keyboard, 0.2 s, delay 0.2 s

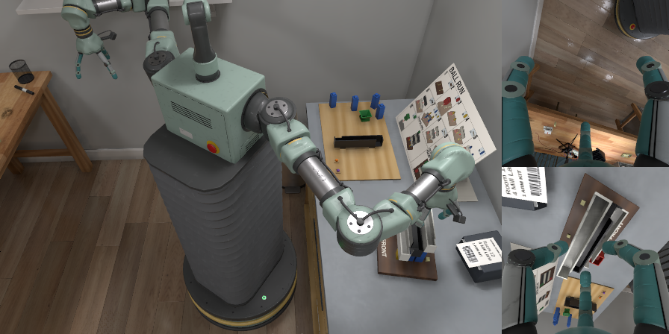R 427 969 612, 5 100 4, -97 4 23, 54, tips 0 -35 146, 30 18 146, -30 18 146. L -641 890 1268, 0 100 0, 81 0 -58, 142, tips 0 82 147, 71 -41 147, -71 -41 147. Base. Camera 1170, -5 77 64, 100 7 0

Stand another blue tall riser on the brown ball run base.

R> d2 f6 w47 i2 e5 j2
